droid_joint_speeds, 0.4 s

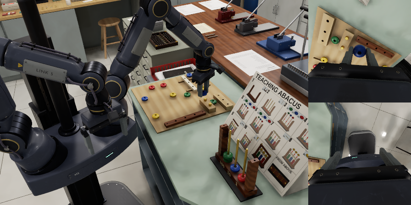R joints -56 22 -10 107 -11 67 52, 308 16 1040, 0 0 -100, 0 -100 0, 110. L joints 47 17 -31 102 5 43 -73, 172 593 882, 0 1 -100, 9 -100 -1, 35. Torso joints 504. Base. Camera 927 -244 1613, -67 48 -57, 63 77 -9

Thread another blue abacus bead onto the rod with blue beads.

[0.00, 0.00, 0.00, 0.00, 0.00, 0.00, 0.00, 0.00, -0.60, -0.09, 0.09, -0.02, -0.38, 0.18, 0.59, 1.00, 0.000, 0.000, 0.000, 0.000]
